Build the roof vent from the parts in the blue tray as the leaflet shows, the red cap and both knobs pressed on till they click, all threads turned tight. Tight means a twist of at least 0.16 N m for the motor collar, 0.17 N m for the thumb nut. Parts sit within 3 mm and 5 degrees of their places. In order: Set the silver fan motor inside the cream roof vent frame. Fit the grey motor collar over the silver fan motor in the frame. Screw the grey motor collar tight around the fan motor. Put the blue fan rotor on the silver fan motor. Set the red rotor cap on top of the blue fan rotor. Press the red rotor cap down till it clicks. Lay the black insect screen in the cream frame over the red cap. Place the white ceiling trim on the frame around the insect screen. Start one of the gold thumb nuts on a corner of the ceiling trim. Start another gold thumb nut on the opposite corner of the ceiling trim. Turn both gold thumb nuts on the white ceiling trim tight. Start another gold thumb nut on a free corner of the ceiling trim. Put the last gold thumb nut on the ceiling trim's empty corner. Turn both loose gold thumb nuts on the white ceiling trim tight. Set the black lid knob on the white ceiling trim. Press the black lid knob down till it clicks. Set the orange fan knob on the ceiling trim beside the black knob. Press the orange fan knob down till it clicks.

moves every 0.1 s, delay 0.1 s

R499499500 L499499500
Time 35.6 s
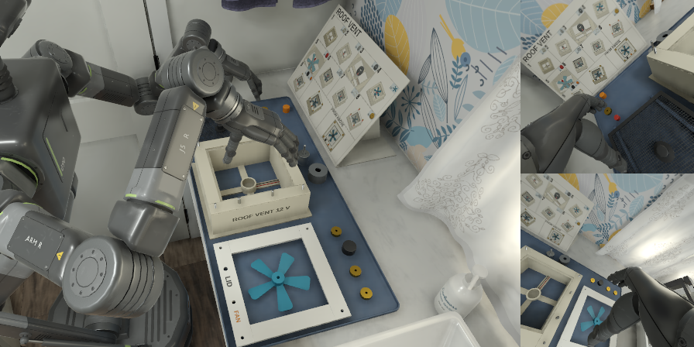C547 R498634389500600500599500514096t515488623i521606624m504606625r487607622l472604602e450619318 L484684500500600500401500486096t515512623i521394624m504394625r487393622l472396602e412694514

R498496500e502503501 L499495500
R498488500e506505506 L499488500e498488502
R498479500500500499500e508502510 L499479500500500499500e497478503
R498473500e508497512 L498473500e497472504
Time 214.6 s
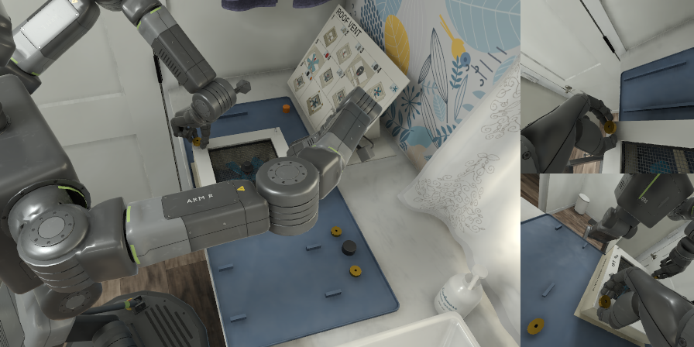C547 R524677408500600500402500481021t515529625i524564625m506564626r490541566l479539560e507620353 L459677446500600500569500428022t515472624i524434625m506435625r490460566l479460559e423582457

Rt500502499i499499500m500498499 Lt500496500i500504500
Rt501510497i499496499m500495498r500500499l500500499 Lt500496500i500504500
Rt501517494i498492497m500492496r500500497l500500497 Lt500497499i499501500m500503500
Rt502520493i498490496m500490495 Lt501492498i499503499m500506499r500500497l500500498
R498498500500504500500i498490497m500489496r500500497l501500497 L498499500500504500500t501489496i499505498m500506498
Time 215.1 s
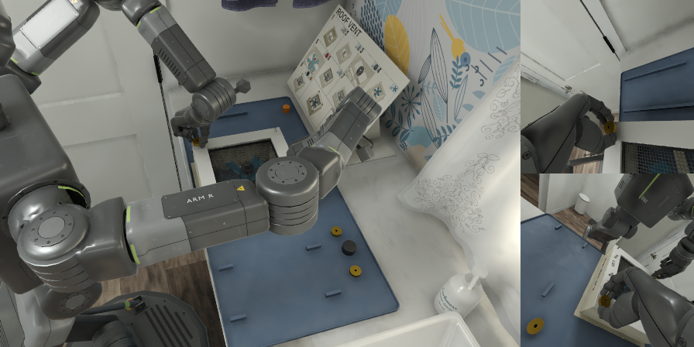C547 R524677408500600500402500481017t515531624i524563625m506563625r490541564l479539558e507620353 L460677446500600500569500428019t515469624i524436626m506434625r490460566l479460559e423582457

R498498500500517499500t502519494r500500497 L498499500500517500500t501488496i499506498m500506498r500500497l500500497e497506512
R498498500500531499500l501501498 L498499500500531500500t501487496r500500497e493514526
R499498500500544500500r500500497l500500498 L497499500500544500500r500500497l501499498e488519535
R499498500501552500500 L498499500500552500500t500485496i499508498m499507498r500500497l501499498e483519537
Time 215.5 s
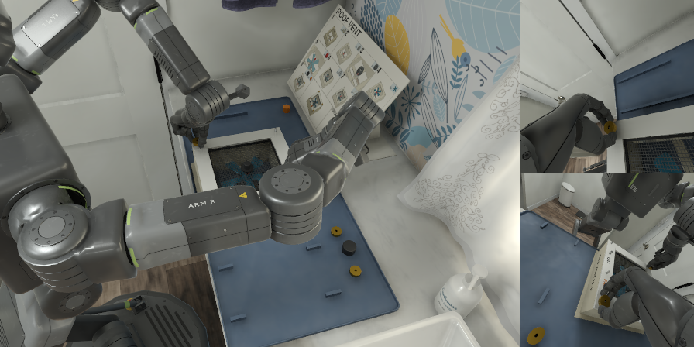C547 R524677408501600500401501510016t515531624i524563625m507562625r491541560l479540555e510620343 L459677446500600500545500411017t516468624i524437625m507436625r490460562l479460556e421586465

R499498500501556500500r499501497l500500498 L498499500500556499500t500483494m499508497r500500497l500499498e478515536
R499498500501556500500 L498499500500555499500t501481493i499510497m499509496l500500498
R499498500500557500500e495489448 L498499501500556499500r500499497l500500498
R498498500501555499500r500501499l500501499 L499499501500554500500t500482494l500499498
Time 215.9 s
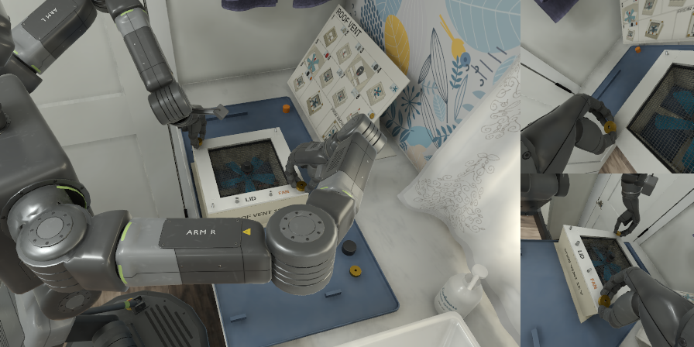C547 R524677408500600499436501577016t515532624i524563625m507562625r490541557l479540553e510618321 L459677446500600500470500405016t516467624i524437625m505436625r490460559l479459553e410589478

R498498500501548499500e492480468 L499499501500547500500
R499498500501541500500e493476482 L499499501500541499500i498509497m501508497r499499499l500499499
R499498500500537500500r500501499l500501499 L499499501500537499500t500484495i498507498m501507498
R499498500500535500500 L499498501500534499500t500487496i498505498m500505498r500499499e468501516
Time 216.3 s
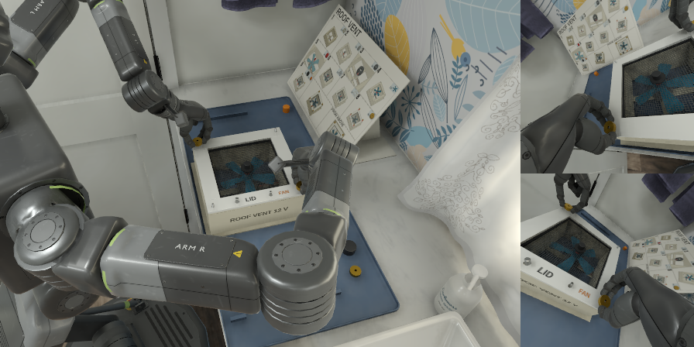C547 R524677408500600500496500600016t515532624i524563625m507562626r490542557l478541552e507608311 L459677446500600500418500443016t515468624i524438625m506436625r490458556l478458551e396589488

R498498500500533500500e496483499 L499499501500532500500i499506498m500506498r500498499
R498499500500532500500e499497498 L499499500500532500500t500484495i499507498
R498499500500535500500e503512501 L499499500500535500500t501482494i499509497m500508497
R499499500500540500500e506523505 L498499500500539500500
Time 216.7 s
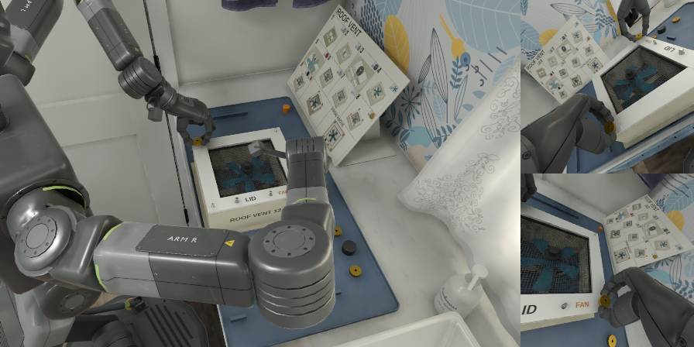C547 R523677408500600499541500591016t515532624i524563625m507563626r490543556l478542551e506606311 L459677446500600500401500486016t515468624i524438625m506436625r490457556l478458551e385589492

R499498500501540499500 L498499500499539500500t500487496i499505498m500506498e494474488
R499498500501531499500e504509514 L499499500499530500500
R499498500500521500500 L499499499500520499500i499507498e509476481
R500498499500516500500e503502511 L499499500500515499500i499507498e506490492
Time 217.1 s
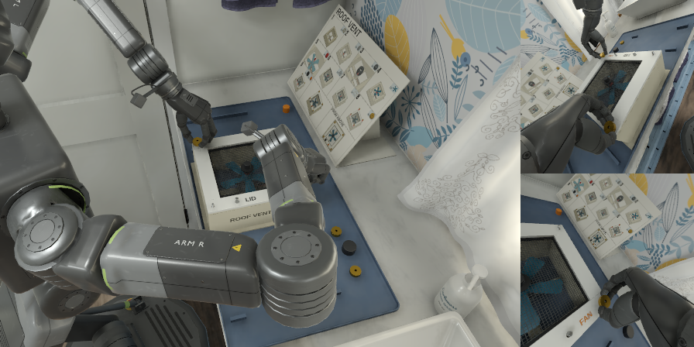C547 R523677408501600501578499562016t514531624i524562625m507562626r490543556l478542551e508611315 L459677446499600500405499533016t515468624i524437625m506436625r490457556l478458551e385578486

R500498500499514500500 L500498500500514500500t500485495m500507497
R499498501500513500500 L500499500500513500500t500488496i499506498
R499498500500514500500 L499499499500514500500t500485495i498507498
R498498500500514500500 L498499500500514499500t500487496i499506499m500506498e485541525
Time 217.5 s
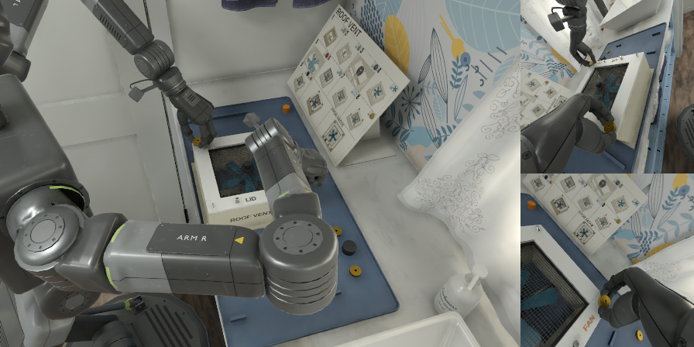C547 R523677408500600500589500545016t514531624i524562625m507562626r490543556l478542551e509611320 L459677446500600500413500550016t515468624i524438625m506436625r490457556l478458551e383586491

R498498500500515500500 L499499500500515499500
R498498500500523500500 L499499499500524500500e493551520
R499498500500534500500t504519493 L499499499500535500500e500564518
R498498501499543500500e500493543 L499499501500544500500t500484495i498506498m500507497e510561511
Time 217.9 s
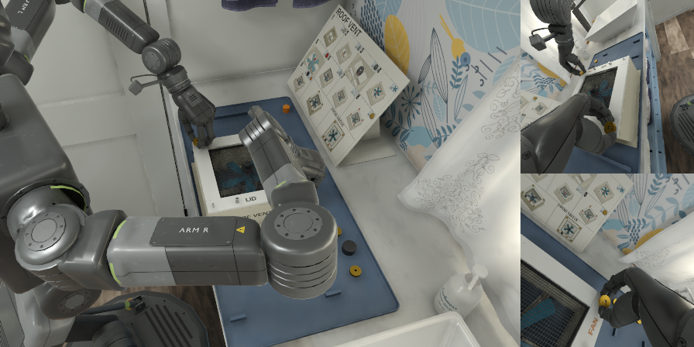C547 R523677408500600501598500519016t514531624i524562625m507562626r490543556l478542551e510611328 L459677446500600500431500572016t515469624i524438625m506436625r490457556l478458551e380606499

R499498501500550500500e498495548 L499499501500550500500t500486496m500506498
R499498501500554500500 L499499500500554500500
R499499500500556500500e492495548 L499499499500556499500t499488496
R498498500499553500500t506520494m499489495e488486546 L499499498500554499500t498487496
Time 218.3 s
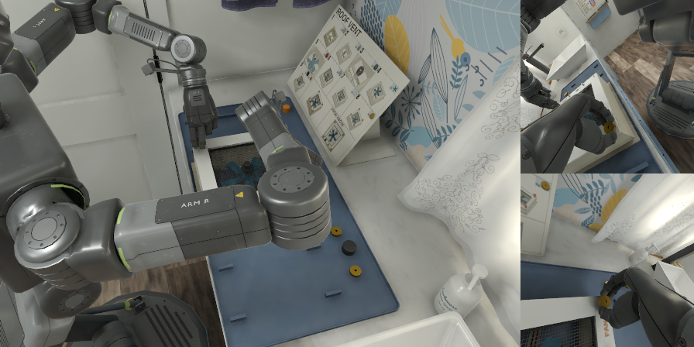C547 R523677408500600500587500451016t513531624i524562625m507563626r490543556l478542551e508610347 L459677447500600500494500600016t517468624i523437625m506436625r490457556l478458551e392618497

R498498499499547500500e487484539 L499498498500547500500t497484494i499508497m500507497
R499498500500535500500t510519494i499491497 L499498499500535500500t495482493i499509497
R499498499501519500500 L499499498501519500500t494481493m500507497
R498498499t511518494 L499498498501507500500
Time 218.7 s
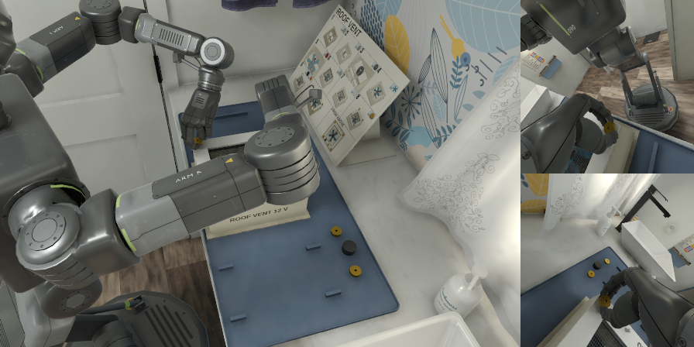C547 R524677409501600500546499411016t510532624i524562625m507564626r490543556l478542551e505607357 L459677447500600499550501587016t519468624i523437625m506437625r490457556l478458551e404620491

Re498496504 Lt493481493
hold
Rt511518494i498492497
Rt506518494i498492497m499487494
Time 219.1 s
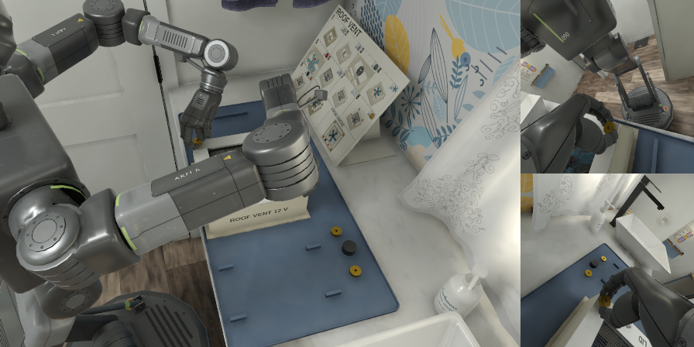C547 R524677408501600500544500410015t517533624i524561625m507564626r490543556l478542551e504605358 L459677446499600499552501586016t519468624i523437625m506437625r490457556l478458551e404620491

R498498500500502501500 L500498499501501499500t492482493
R498498500500511501500e497499508 L500498499501511499500e509496494
R498498500500520500500t502517494m499486494e495499513 L500498499501521499500t491482493i500509497
R498498500500518500500 L500498499501518500500
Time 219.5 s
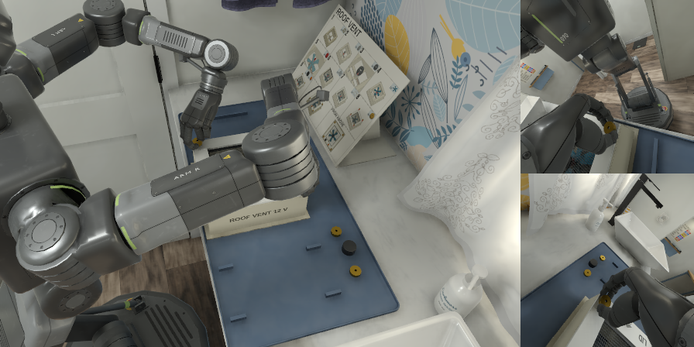C547 R524677408500600500536500407015t518533624i524561625m506565626r490543556l478542551e503605360 L459677446500600499559501580016t519468624i523437625m506437625r490457556l478458551e407619489

hold
L499498498501502499500t490482493
hold
R498498500
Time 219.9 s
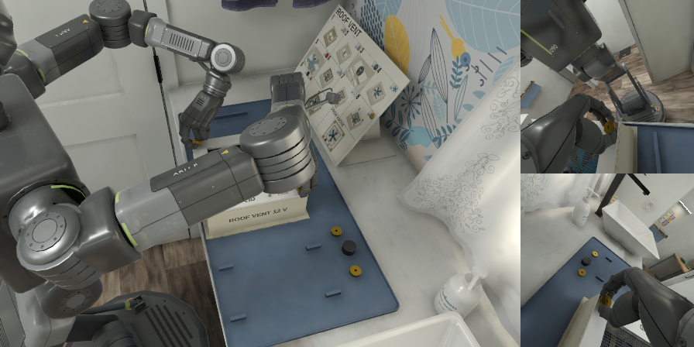C547 R524677408500600500525500403015t516533624i524560625m506566626r490543556l478542551e503605361 L459677446500600499568501573015t511467623i525437625m506437625r490457556l478458551e409619488

Lt500483494
L499499500501506499500
L499499500501518499500t501484495
Rm499484493 L500499499500520500500
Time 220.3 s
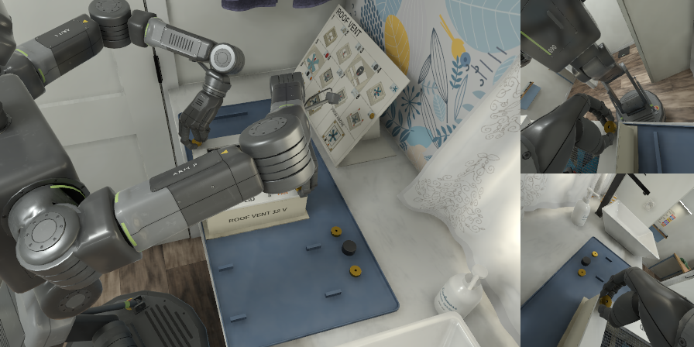C547 R524677408500600500525500403015t515533624i524560625m506565626r490543556l478542551e503605361 L459677446500600500573500569015t511467623i525437625m506437625r490457556l478458551e410620487

L499499499500512500500
hold
Lt498483494i497511496
hold
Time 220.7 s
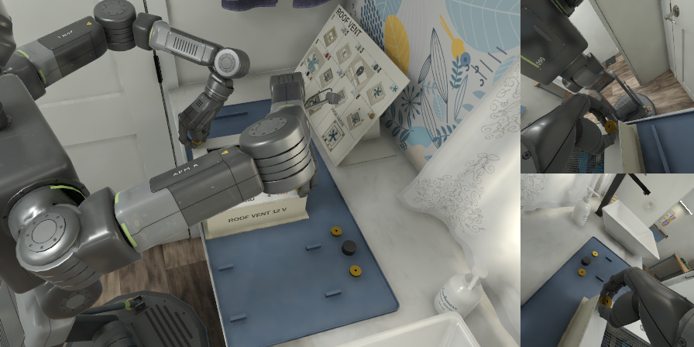C547 R524677408500600500525500403015t515533624i524560624m505565626r490543556l478542551e503605361 L459677446500600499582500557015t514467624i525436625m506438624r490457556l478458551e412620486

Rt504513496i499495498m500488495 Lt499487496i498508498m500505498
Rt501504499i500498500m500496499 Lt500495499i500503500m500502500
Rt500499500i500501500m500501500 Lt500501500i501500500m500499500
Ri500502500m500501500 L499499500t499501500i500499500m500499500
Rt501499500i500502500m500502500 L499499500t499502500i500498500m500498500
Rt501498500i500502500m500502500 Lt499502500i500498500m500497500
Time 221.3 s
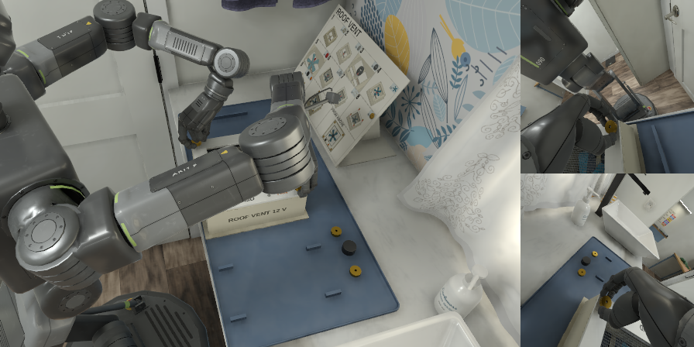C547 R523677409500600500524500403019t515531624i524562625m505567627r490543556l478542551e503605361 L459677446500600500582500557020t514470624i525434626m506436625r490457556l478458551e412620486

Rt500494500i500506500m500505499r500499501l500499501 Lt500506500i500495500m500494500r500501501l500501501
Rt500494500i500507500m500504499r500497503 Lt500506500i499496500m500493500r500501502l500500503
Rt500495500m501502499r500498506l501498505 Lt501505500m500496500r500502506l500501504
Ri500503501l501499504 Lr500501504l501503504
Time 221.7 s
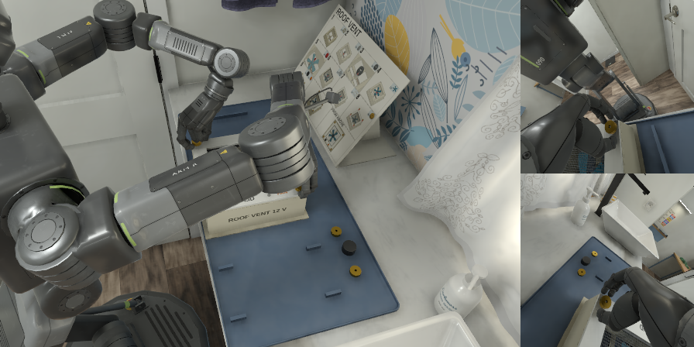C547 R523677409500600500524500403031t515524624i524569625m506572625r490540559l478540553e503605361 L459677446500600500582500557032t514476624i524429626m506429625r490458559l478459554e412620486

Rr500500503 Lr500503504l501502504
Rr500500502l500500502 Lr500502504l501501504
R499498499r500500502 L499498500l500500502
R499492499r500500502l500500502 L499492500l500500502e501493499
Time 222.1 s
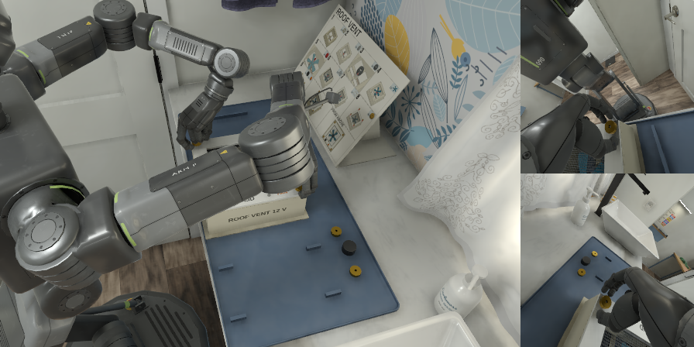C547 R523677409500600500524500403033t515523624i524570626m506571625r490540563l478540557e503605361 L459677446500600500582500557033t515477624i524429626m506429625r490461564l479461559e412620486

R499485499m500499500r500500502l500500502e496486500 L499486499r500499501
R499480499r500500502e494481502 L499482499r500499501
R498480500e494483502 L498482499r500499501
R498488500l501500501 L498488500
